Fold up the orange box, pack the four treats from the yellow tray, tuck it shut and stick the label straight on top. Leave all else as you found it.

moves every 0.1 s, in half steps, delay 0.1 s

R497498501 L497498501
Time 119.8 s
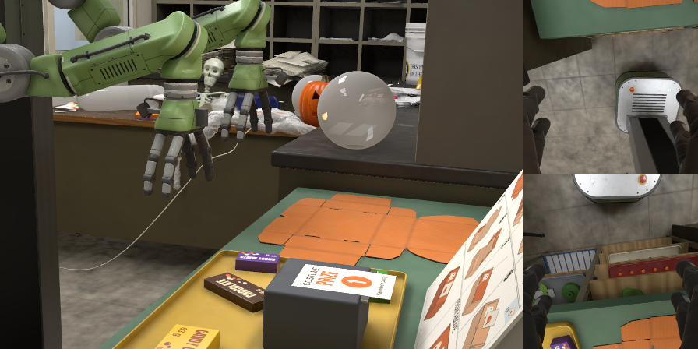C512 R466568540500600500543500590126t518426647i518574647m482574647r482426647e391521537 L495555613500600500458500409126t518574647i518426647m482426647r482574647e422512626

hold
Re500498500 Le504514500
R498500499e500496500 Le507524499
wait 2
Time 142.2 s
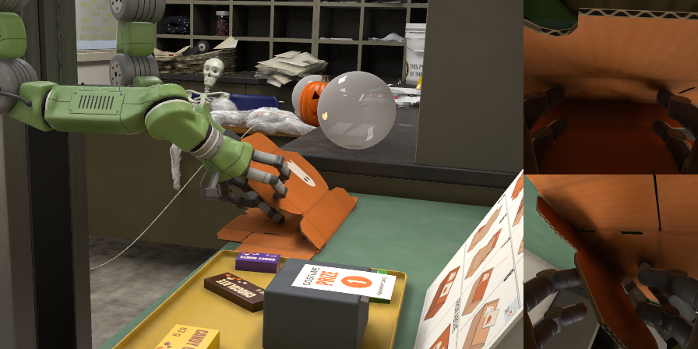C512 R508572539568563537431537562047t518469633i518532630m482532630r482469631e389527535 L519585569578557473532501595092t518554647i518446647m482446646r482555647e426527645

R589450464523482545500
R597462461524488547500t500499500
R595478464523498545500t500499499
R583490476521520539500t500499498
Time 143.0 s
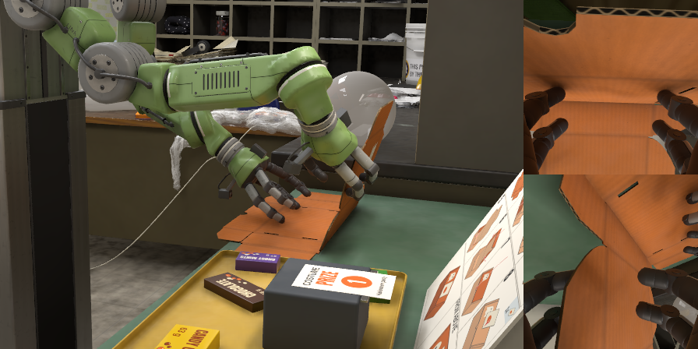C512 R540564528538574555439476575048t518468631i518532630m482532630r482469631e443518519 L519585569578557473533501594092t518554646i518446647m482446646r482555647e426527645

R509518464494504504500
R490524462481482493500
R474528458470464483500
R467528455465456481500
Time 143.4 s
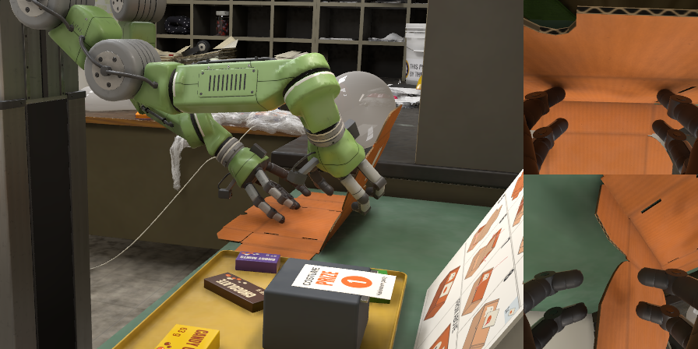C512 R540568519536578550435482574048t518468631i518532630m482532630r482469631e446517516 L519585569578557473533500594092t519554647i518446647m482446646r482555647e426527645

R466530456465452481500
R467528459465452481500
R469526463468456484500
R480518477479474492500
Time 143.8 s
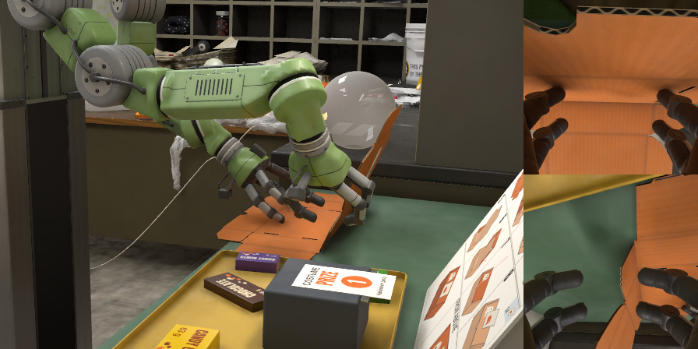C512 R532575510532585541413510547048t518468631i518532630m482532630r482469631e443519515 L519585569578557473533500594092t519554647i518446647m482446646r482555647e426527645

R495506491493492496500 Lt501501500
Li500494499
hold
hold
hold
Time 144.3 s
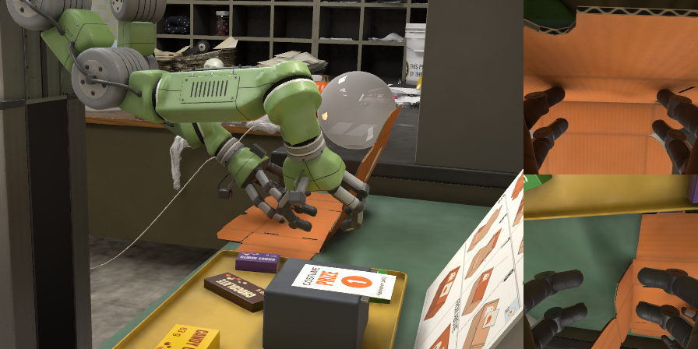C512 R531576507532587538410515540048t518468631i518532630m482532630r482469631e441520516 L519585569578557473532500595092t519554647i518446646m482446646r482555647e426527645

Lt501502500
R502500501
Li500494500
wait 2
R488542501488498507500
R479576507478498514500
R484560528483500512500
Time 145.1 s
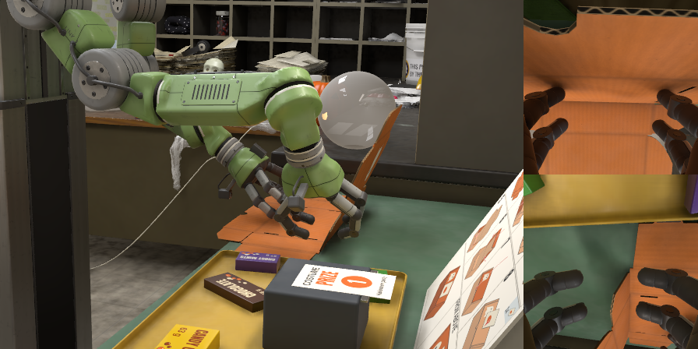C512 R529583508528590533409514538048t518468631i518532630m482532630r482469631e441521516 L519585569578557473533500595092t518554647i518446646m482446646r482555647e426527645

R491526545491500505500 Li500494500
R476502544
R456488534
R451484536
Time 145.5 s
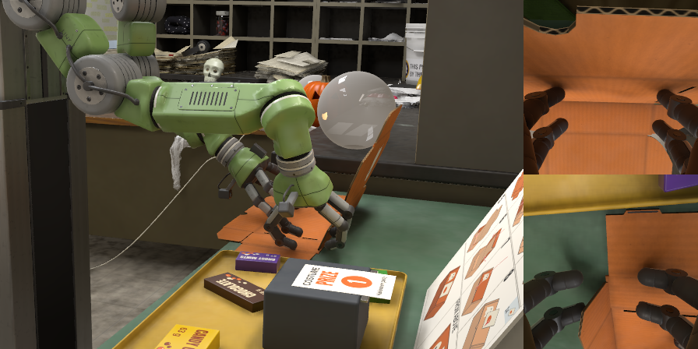C512 R524587516525593527408513537048t518468631i518532630m482532630r482469631e437523521 L519585569578557473533500595092t518554647i518446647m482446646r482555647e426527645

R456486543
R470490552 Lt501502500
R483494556
R496498554
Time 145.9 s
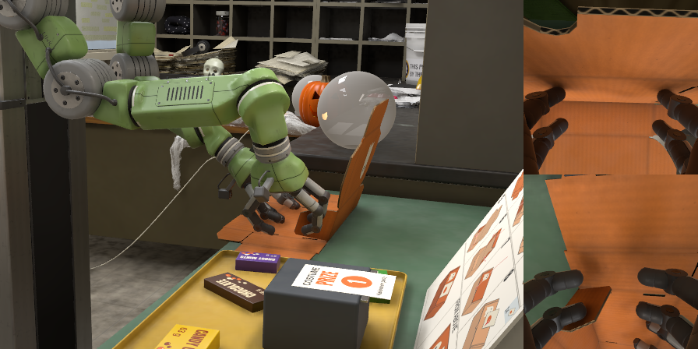C512 R516584526525593527408514538048t518468631i518532630m482532630r482468631e426526526 L519585569578557473533501594092t518554647i518446647m482446646r482555647e426527645

R506500547
R506500528
R501500503
R492498467499498502500 L503508504503500504500
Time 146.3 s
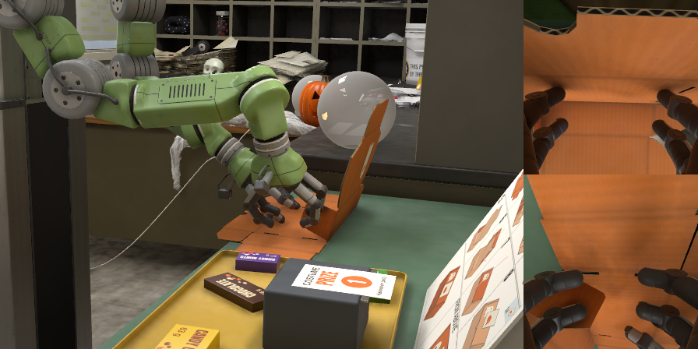C512 R516584534525593527408513537048t518468631i518532630m482532630r482468631e425526528 L519585569578557473533501595092t518554647i518446647m482446646r482555647e426527645

R482494438496498505500 L506500501505500509500i500493499
R474486427491498509500 L513484497508498520500
R470482434488498510500 L520468492511498528500i500499499
R476484462485500504500 L527470486513500537500t499499500i500504500
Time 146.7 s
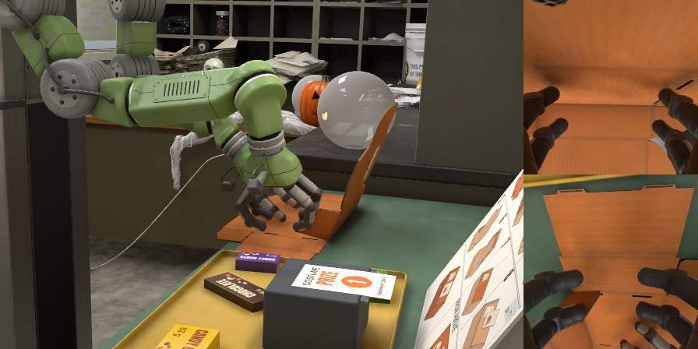C512 R512582521520595524407511536048t518468631i518532630m482532630r482469631e425525526 L521583568572566476532500595099t519556647i518440646m482446646r482555647e426528642

R482492487479502497500 L531482486515502543500i500505501
R486496497477504493500 L533486487516502546500i500504501
R489498499481504493500 L533486487514500545500
R494498499488502497500 L521490493508500529500
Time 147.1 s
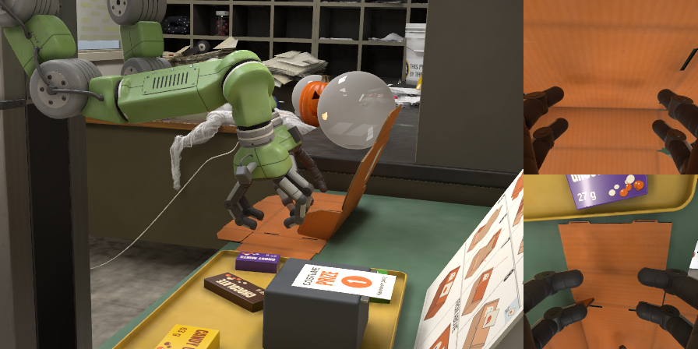C512 R508580517523597509408518535048t518468631i518532630m482532630r482469631e420526528 L527580566547586484533500595094t518555647i518445647m482446646r482555647e437529628

hold
hold
hold
hold
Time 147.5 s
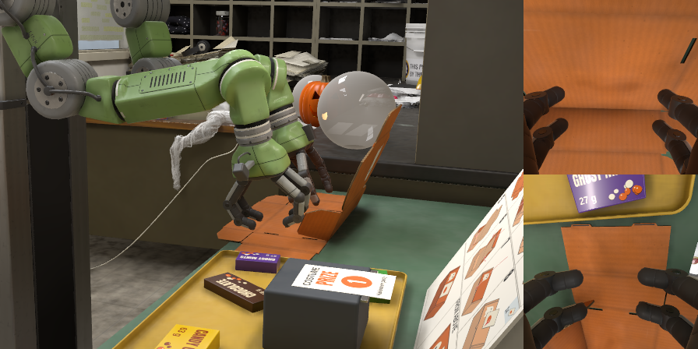C512 R508580517524597506409520535048t518468631i518532630m482532630r482469631e418526529 L529579565540591486533500595093t518555647i518446647m482446646r482555647e444528622

R497500501
R497500501
R497500501
hold
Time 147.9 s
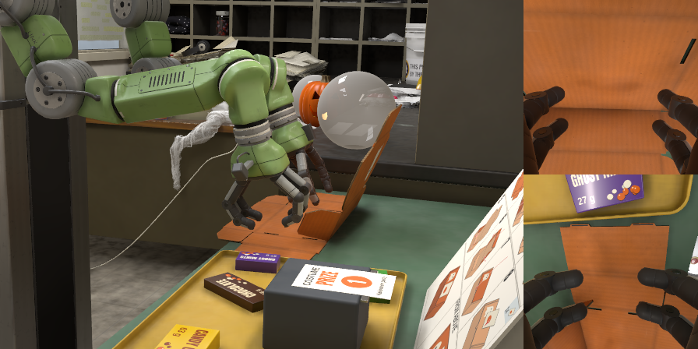C512 R508580517524597506409520535048t518468631i518532630m482532630r482469631e418526529 L529579565540591486533500595093t518555647i518446647m482446646r482555647e444528622

hold
B497502500
B487506500
B473511501
B460517502
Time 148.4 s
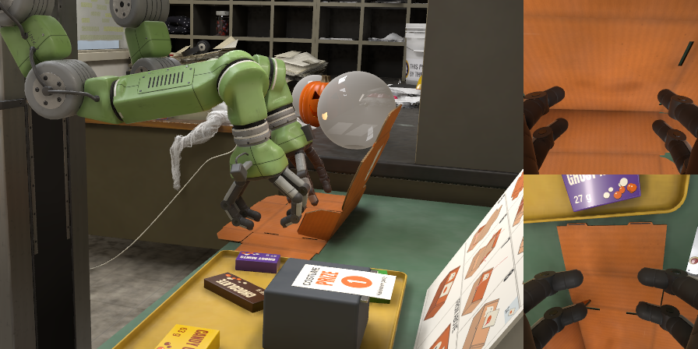C512 R507581518523597506408520535048t518468631i518532630m482532630r482469631e416526531 L528580566540591486533500595093t518555647i518446647m482446646r482555647e442528624

B452521502
B449522501
L499498502500500500500 B451521501
B457518501
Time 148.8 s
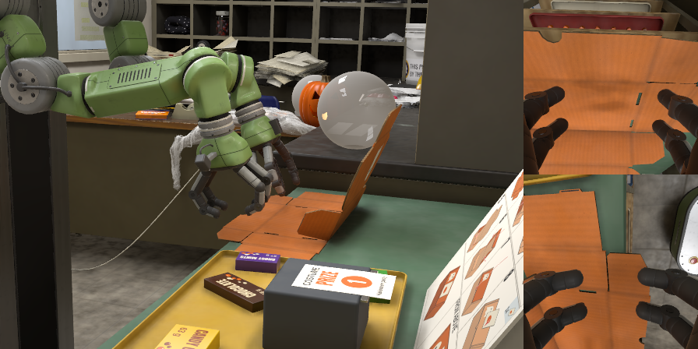C512 R490580534524597506408521535048t518468631i518532630m482532630r482469631e399526545 L510579583540590486532500595093t518555647i518446647m482446646r482555647e425528639

B468513501
B481508501
hold
hold
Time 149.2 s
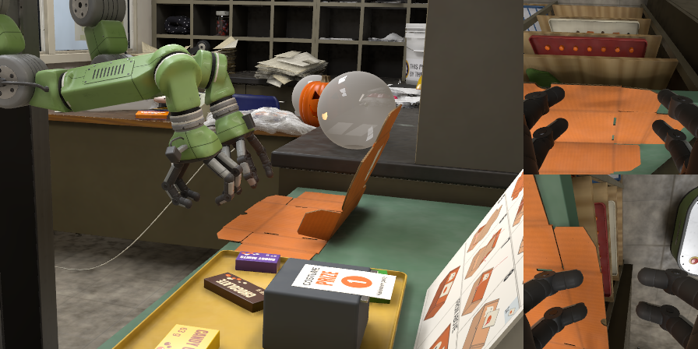C512 R478580545524597506408521534048t518468631i518532630m482532630r482469631e389526556 L498579594540590486532500595093t518555647i518446647m482446646r482555647e414528649

hold
hold
hold
hold
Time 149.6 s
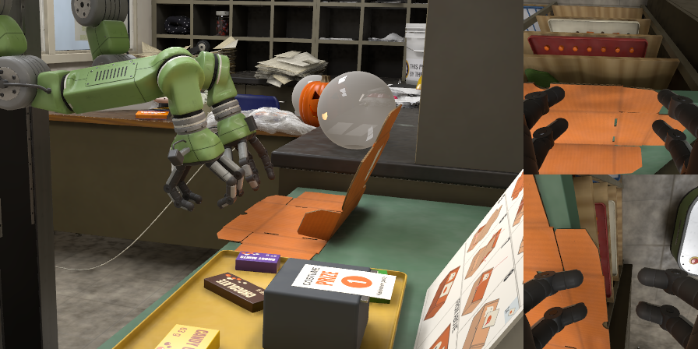C512 R479581544523597506408520534048t518468631i518532630m482532630r482469631e389526556 L500580593540591487532500595093t518555647i518446647m482446646r482555647e414528649

R498504508493500492500 L535502475504500506500
R501512512486502484500 L577508447506500514500
R504516511483502480500 L595508433506500519500
R504514511483502480500 L592508436508500520500
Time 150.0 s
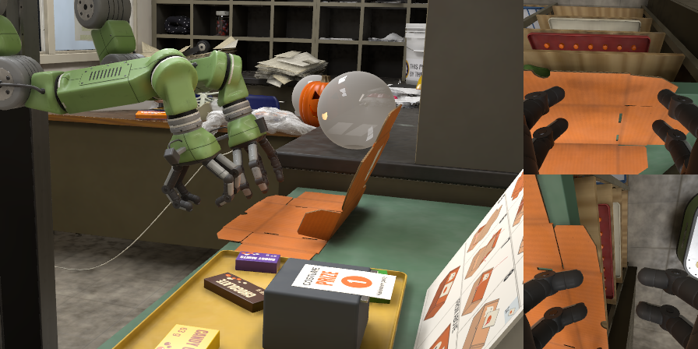C512 R479582546529596501410527534048t518468631i518532630m482532630r482469631e385527557 L507580588535593489532499595093t518555647i518446647m482446646r482555647e425527641

R500512513483502480500 L588506439509502518500
R499512515483502480500 L583504440507502517500
R508518515486502482500 L568510453505500513500
R522526515489500486500 L550518467503500508500
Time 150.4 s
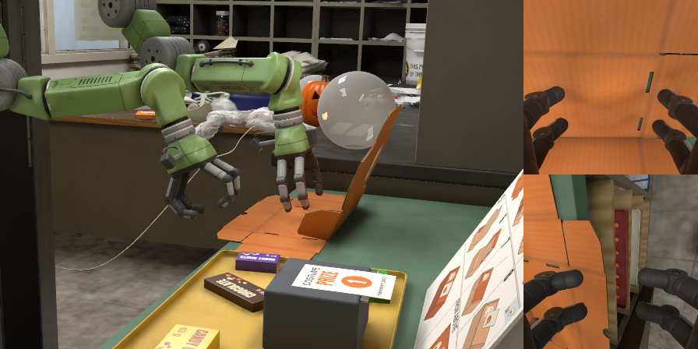C512 R480585548542590488415544530048t518468631i518532630m482532630r482469631e377528558 L527583573521598495533498594093t518555647i518446647m482446646r482554647e451514622

R538536514494500490500 L526530484
R545540513497500492500 L506534496500500500500
R530524511 L496526503
hold
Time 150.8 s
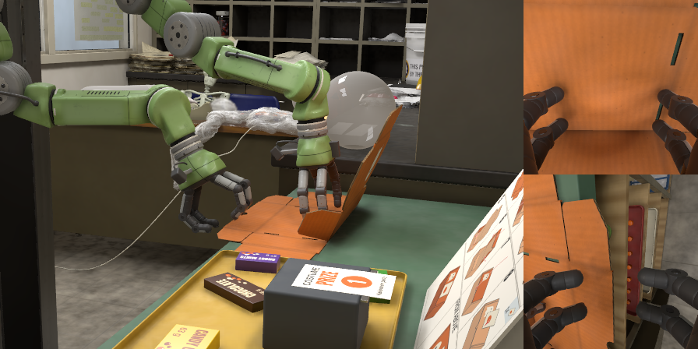C512 R488592551549585483419552528048t518468631i518532630m482532630r482469631e381530558 L534587568517599496533498594093t518555647i518445646m482446646r482554647e464503614

R503500499
hold
Li500501502
hold
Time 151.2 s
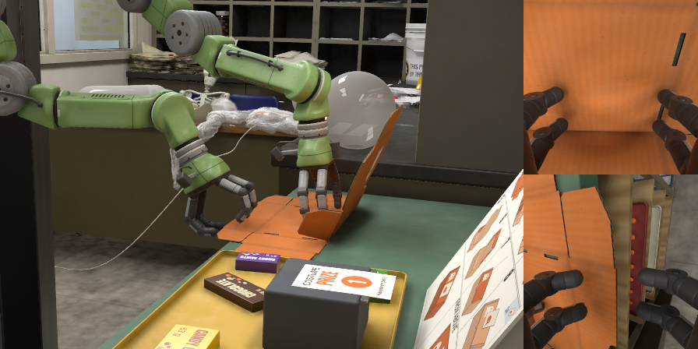C512 R489593551550585483420553528048t518468631i518532630m482532630r482469631e382530558 L534587568516599494533500594093t518555646i518445645m482446646r482554647e464503614

R501500498 Lt500499500
R502500496 Li500501502
hold
hold
Li500501502
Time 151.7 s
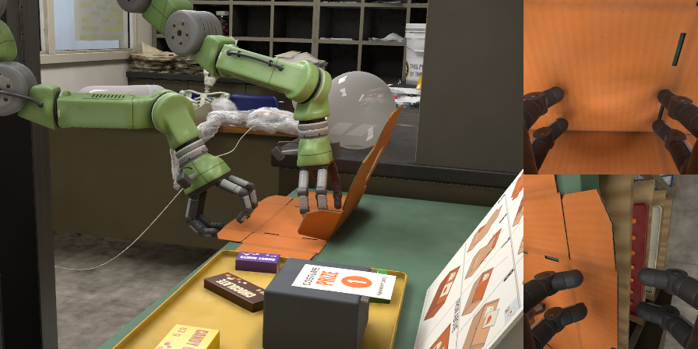C512 R490593551550585483420553528048t518468631i518532630m482532630r482469631e382530558 L534587568516599494533500594093t518554646i518445646m482446646r482554647e464503614

hold
R508500497 L493522505i500502503
R521500493 L493524505
R532500489 L493528505
R537500489 L493530505
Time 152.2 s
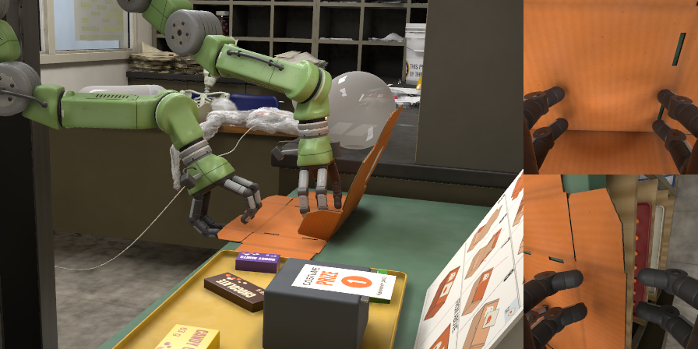C512 R493593550550585483420553528048t518468631i518532630m482532630r482469631e384530558 L534587568516599493533501594093t518554646i518446647m482446646r482554647e465503614

R529490490 L493532505
R517468493
R512454495
R519448494 Lt500498501
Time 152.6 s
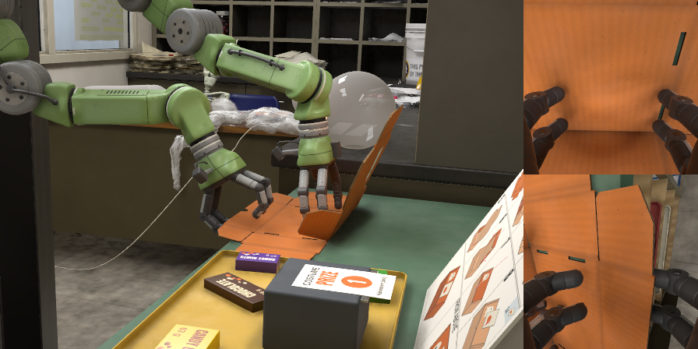C512 R497588548550585483420553528050t518468631i518534631m482534631r482469631e390529558 L534587568515599493534501594093t519555646i518446647m482446646r482554647e465502614

R529450492i500497499m500497499
R537456489i500496499m500496499
R543466485i500495498m500495498
R550476484i500494498m500494498
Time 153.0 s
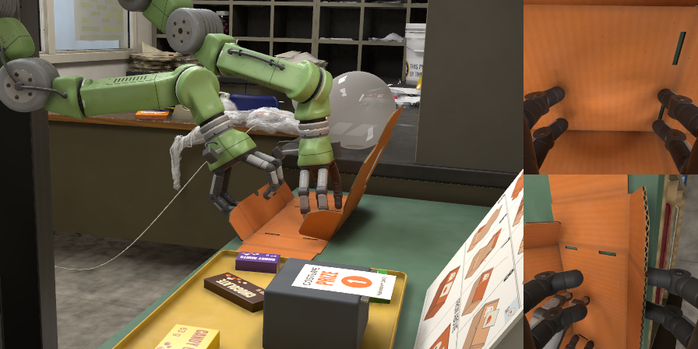C512 R503579546550585483420553527051t518468631i518535632m482535632r482469631e394528558 L534587568516599494533501594093t519555647i518446647m482446646r482554647e465502614

R553488484
R554500482i500493498m500493498
R548512484 Li500502501
R540518486m500494499
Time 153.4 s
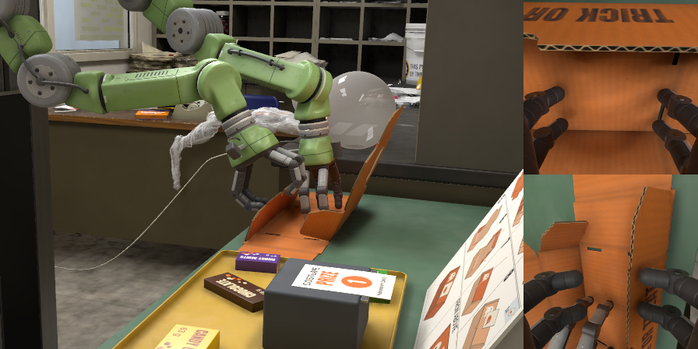C512 R513578542550585483420553528048t518468631i518532630m482532630r482469631e404525557 L535587568516599494533501594093t519554647i518446647m482446646r482554647e465502614

R527516491
hold
Lt499498500i500502502
R503504499i500500501
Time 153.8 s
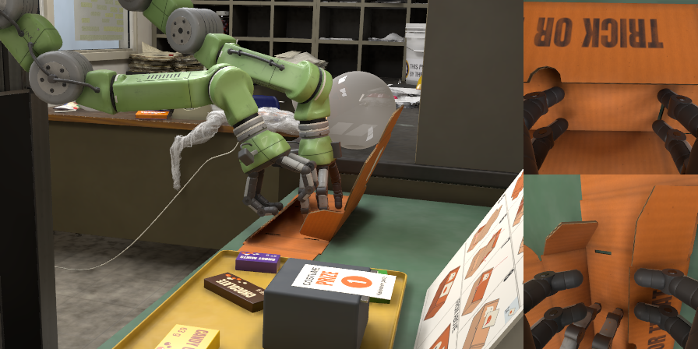C512 R517579541550585483420553528044t518468631i518528629m482530629r482469631e410524556 L535587568516599494533500594093t519554647i518445646m482446646r482554647e465502613

Ri500501501m500499501
Ri500502501
Rm500500501
Ri500503502
R503506499m500500501
Ri500503502m500501501
Ri500504501
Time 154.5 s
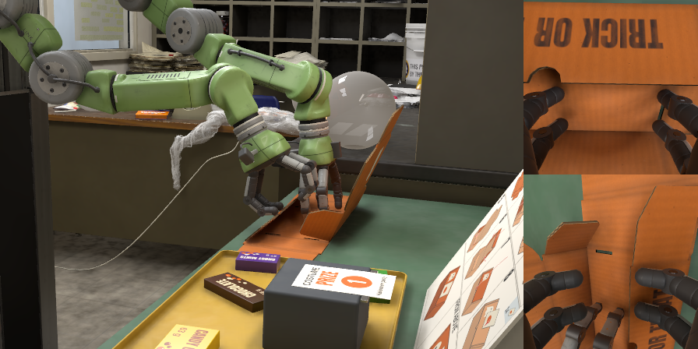C512 R517579541550585483420553528046t518468631i518530630m482530630r482469631e410524556 L535587568516599494533501595093t518554646i518445646m482446646r482554647e465502614

Rm500501501
R481502506i500504501
R446492518500502504500 Lt500498501
R430496526505502513500i500501501m500502502 Li500503503
R437514525509500527500i500499500
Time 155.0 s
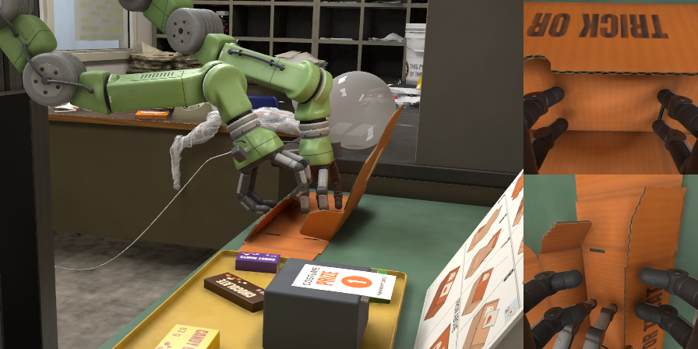C512 R512578543549585483419552528049t518468631i518533631m482531631r482469631e405525557 L535587568516599494533501594093t518554646i518445646m482446646r482554647e465502614

R458522517509500527500m500501500
R483514507505500516500i500498499m500500499
hold
R500502500
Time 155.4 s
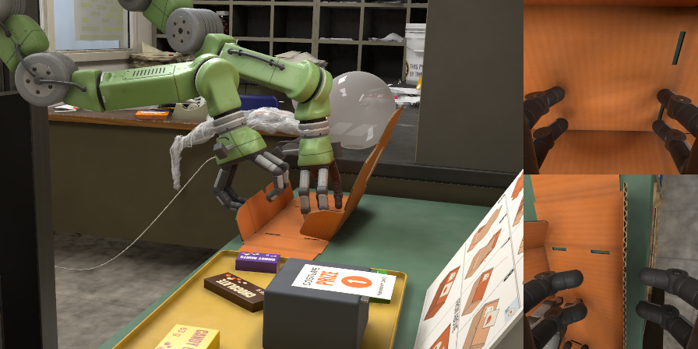C512 R502580547536592488413538531048t518468631i518533631m482532631r482469631e403525557 L535587568516599494533501594092t519554647i518446647m482446646r482554647e465502614

hold
R500506500501498503500t500504500i500495500m500495500r500505500
R501514498502498505500 Lt499498500i500503501
R501520498502500510500i500495500m500495500r500505500
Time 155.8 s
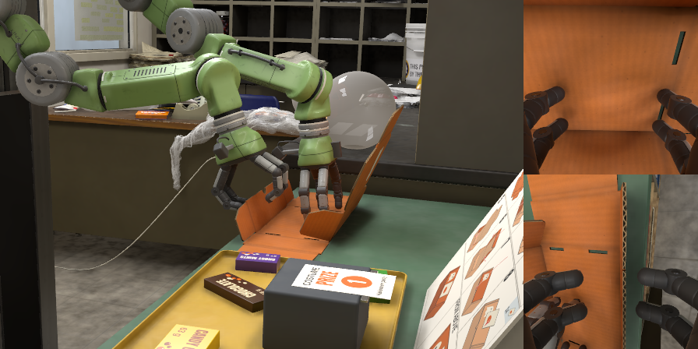C512 R502581547535593488412537530046t518469631i518531630m482531631r482470631e404525557 L535587568516599494533501594092t519554647i518446647m482446646r482554647e465502614

R500522500504500511500t500505500i500495500m500495500r500505500
R500520500504498511500i500495500m500495500r500505500
R501520498504498511500i500495500m500495500r500505500
R501518498503500508500t500502500i500495500m500495500r500505500
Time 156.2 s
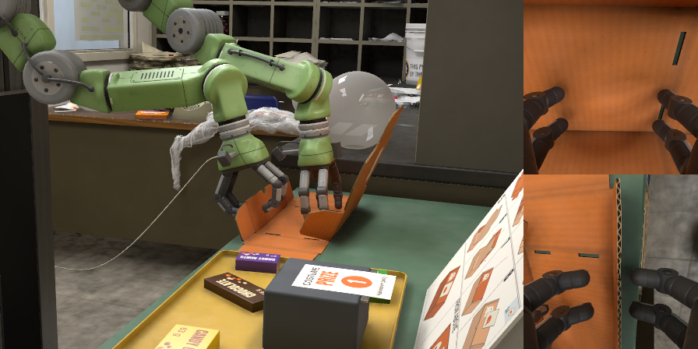C512 R501585547528595490409530530033t518475631i518524630m482525631r482476631e407524556 L535587568516599494533501595093t518554647i518446646m482446646r482554647e465502614

R501510498t500503500i500495500m500495500r500505500 Li500503502
R500504500t500503500i500495500m500495500r500505500
R500504500t500504500i500495500m500495500r500505500
R503504499t500504500i500495500m500495500r500505500
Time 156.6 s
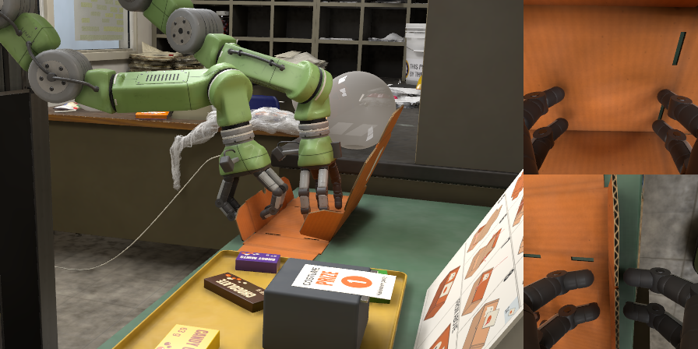C512 R501587547525596492409526531024t518478631i518519630m482519631r482482630e409523556 L535587568516599494533501595093t518554647i518446646m482446646r482554647e465502614

R503506499t500504500i500495500m500495500r500505500
Rt500504500i500495500m500495500r500505500
R503504499t500504500i500495500m500495500r500505500
R503504499t500504500i500495500m500495500r500505500
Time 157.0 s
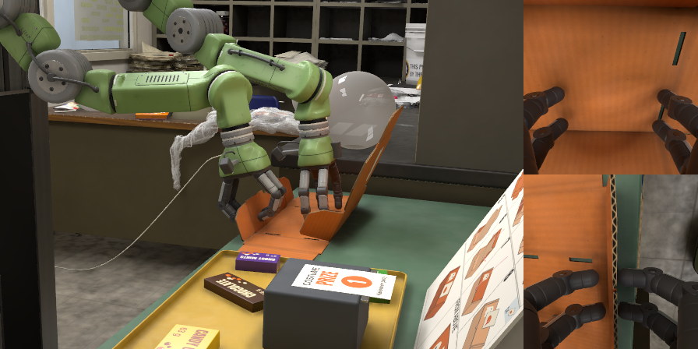C512 R501588547525596492409526531014t518483631i518513630m482513631r482488631e409523556 L535587568516599494533501595093t518554647i518446646m482446646r482554647e465502614

R503506499t500505500i500495500m500495500r500505500 Lt500498500
Rt500505500i500495500m500495500r500505500 Li500503503
Rt500505500i500501500m500500499r500499500
Rt501505499i500501499m500500499r500499499 Lt500497501
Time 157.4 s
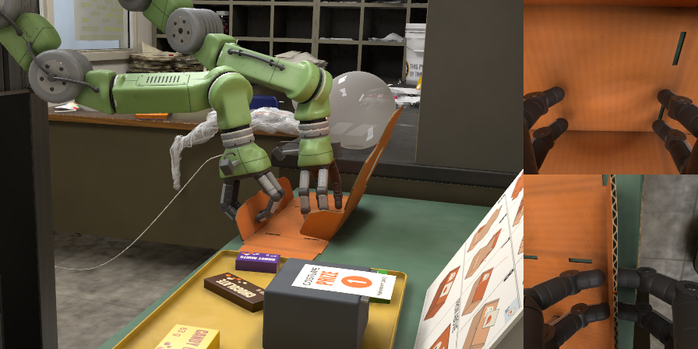C512 R501589547525596491409526531003t518489631i518508631m482508631r482492631e410523556 L535587568516599494533501594093t518554646i518446646m482446646r482554647e465502614

Rt501505499i500501499r500500499
Rt500501498i500496498m500496498r500504498
Rt500503497i500491496m500491495r500508496
Rt500505495i500487493m500487492r500512493
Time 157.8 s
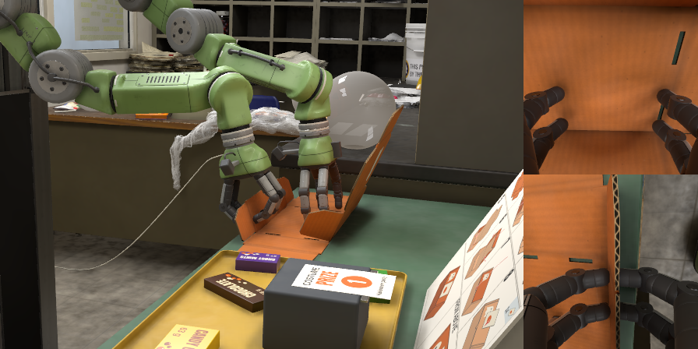C512 R501589547525596491409526531000t519493631i518509630m482509631r482492630e410523556 L535587568516599494533501594093t519554647i518445647m482446646r482554647e465502614

R503502499t500506496i500487493m500487492r500512493 Lt500498500
Rm500488493 Li500504502
Ri500489494
hold
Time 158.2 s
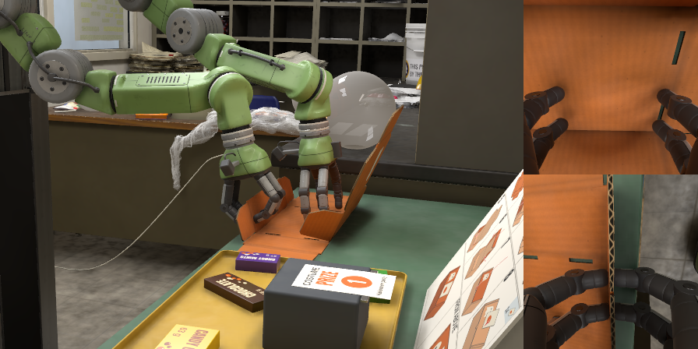C512 R502589547525596492409526531000t518493630i518507630m482507630r482492630e410523556 L535587568516599493533501594093t519554647i518445647m482446646r482554647e465502614

hold
L492506507506498496500
R497504501 L490484506
R479502507 L476482508507500499500t499500500
R456502516500502500500 L458488513506502501500t500502500i500500499
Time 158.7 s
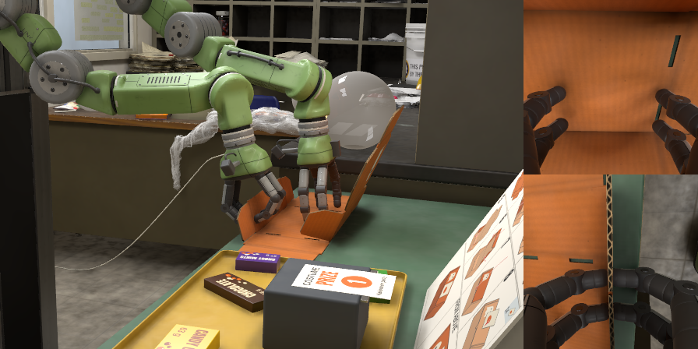C512 R502589547525596492409526531000t518493630i518507630m482507630r482493630e409523556 L534586569515599495532500595089t519552647i518448648m482446646r482554647e463504615

R446502520500504500500 L449498517504502502500i500497498
R446502520499504502500 L449498517503502504500
R450502520499504502500r500513492 L449500517504504506500
R455502518 L455504514501504507500
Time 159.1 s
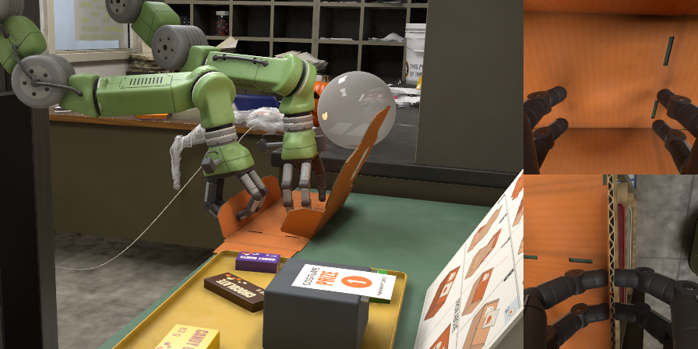C512 R492589551525596491409526533000t518493630i518507630m482507630r482492630e399526557 L525584572514599498534498594091t519554647i518447647m482446646r482554647e455511619

R472502511502502501500 L476512508502502505500
L492518503502500505500
L500518500502500505500
L499518502502500505500
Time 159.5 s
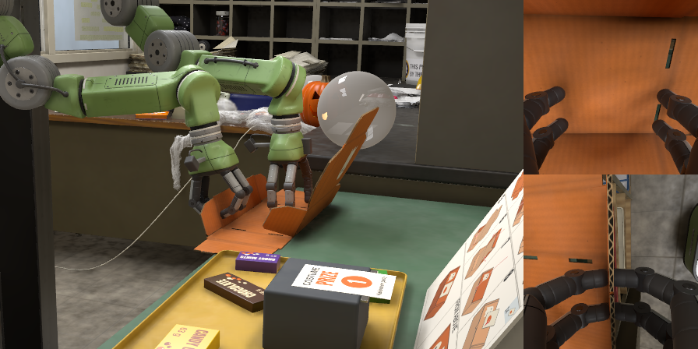C512 R486589553525597491410526535000t518493630i518507630m482507630r482492630e393526558 L519587573510600499536498593092t519554647i518446647m482446646r482554647e452513621

hold
hold
L496510503
hold
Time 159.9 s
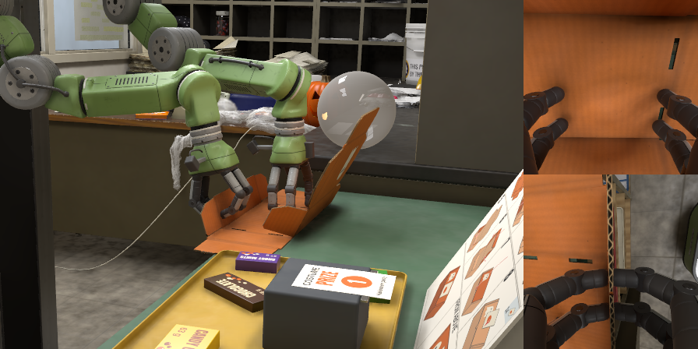C512 R486589553524597491410526535000t518493630i518507630m482507630r482492630e394526558 L519588573507600498536499593093t519554647i518446646m482446646r482554647e454512620

Rt500505497i500492495m500491495r500510493
Rt500502499i500497499m500497499r500504498 L496512503
R500500500t500499500i500501500m500501500r500499500
R500498500t500499500 L496514503i500501502
R500492500t500498500i500502500m500502500r500498500
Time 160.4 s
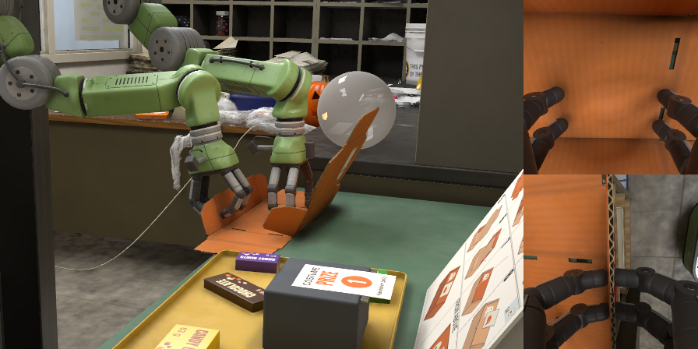C512 R486589553524597491410526534000t518491630i518508630m482508631r482492630e394526558 L519588573506600498536500593093t519554647i518446646m482446646r482554647e454512620

R496462500500498504500t500498500i500502500m500502500r500498500
R488432497504498506500t500494500i500506500m500506500r500494500 L496516503
R484430474511502505500t500489500i500512499m500512499r500489500
R482446451516504503500t500485501i500519499m500519499r500485500
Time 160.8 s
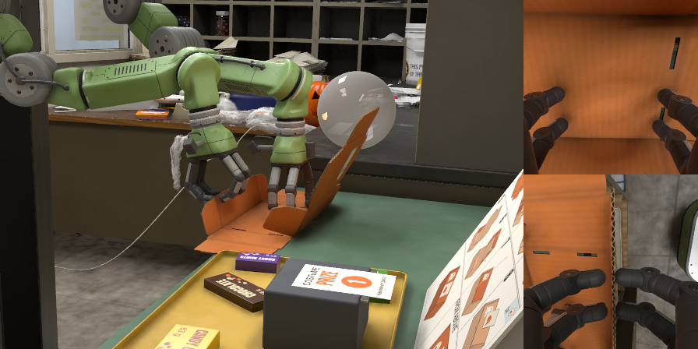C512 R484579552522597493409523535010t518487630i518513631m482513631r482487630e394525558 L519588573506600497536500593093t519555647i518446646m482446646r482554647e455511620

R485476430521506502500t500483501i500519500m500518500r500483501
R490506420524510501500t500489500i500512500m500512500r500487500
R502542428518516500500i500505500m500505500 Lt499499500
R514566444512522499500r500497500 Li500500502
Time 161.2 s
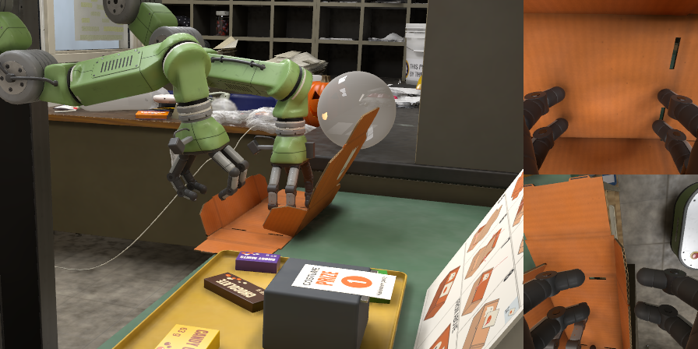C512 R481576538522597508411516543047t518469631i518532630m482531630r482470631e394524554 L519588573506600497536501593092t519555647i518446646m482446646r482554647e455511620

R524550460509522500500
R531518468504520500500
R525500472504526502500
R515496474505532503500m500498500 Lt501500500
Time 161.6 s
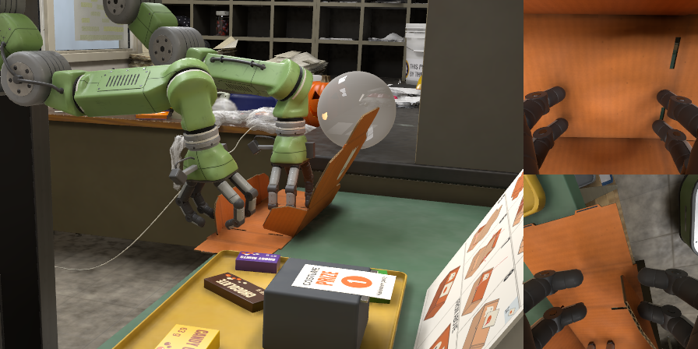C512 R486585529522597510420512558048t518468631i518532630m482534631r482468631e400524550 L519588573506600497536501593092t518554647i518446647m482446646r482554647e455511620

R514496480507534504500
R515496487507534504500m500497500
R516496495507534504500m500497500 Li500499501
R515498501507534504500
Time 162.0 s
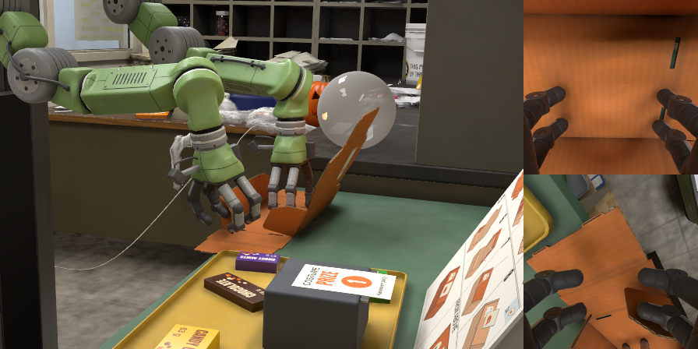C512 R489584525522597510437506578047t518469631i518532630m482533631r482468631e404522548 L519588573506600497537501593091t519554647i518446647m482446646r482554647e455511620

R513498509507534504500m500498500
R513498515507534504500
R514500527505526503500e506502505
R515500534504518502500m500499499e505504507
